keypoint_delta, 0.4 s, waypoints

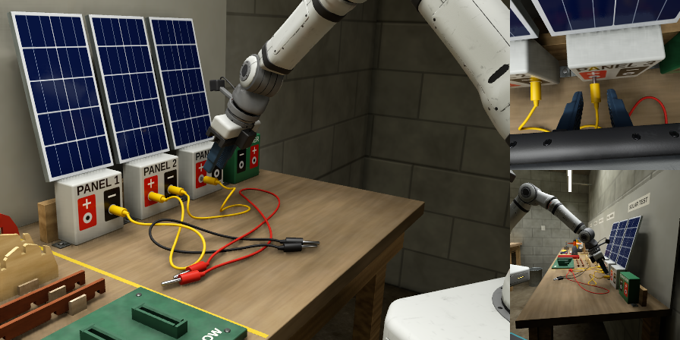R -76 291 1101, -41 87 26, 56 1 83, 32. Camera 375, 1 26 96, 100 -3 0

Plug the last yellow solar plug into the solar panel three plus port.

R500530502500500500500500500
